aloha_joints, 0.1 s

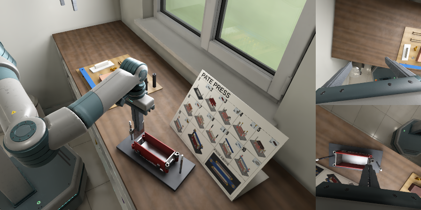R joints 104 106 -97 108 -92 98 2, 326 -679 136, 0 0 -100, -2 100 0, 3. L joints 109 37 -95 81 104 -99 45, 676 256 292, 0 0 -100, 0 -100 0, 128. Torso joints 661. Base. Camera -72 -1119 795, 56 48 -68, 65 -76 0
[1.907, 0.638, -1.662, 1.410, 1.820, -1.722, 0.780, 1.00, 1.814, 1.845, -1.684, 1.893, -1.600, 1.706, 0.028, 0.02, 0.661, 0.000, 0.000, 0.000]

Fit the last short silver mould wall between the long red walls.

[1.907, 0.638, -1.662, 1.410, 1.820, -1.722, 0.780, 1.00, 1.806, 1.844, -1.698, 1.888, -1.606, 1.684, 0.024, 0.00, 0.661, 0.000, 0.000, 0.000]
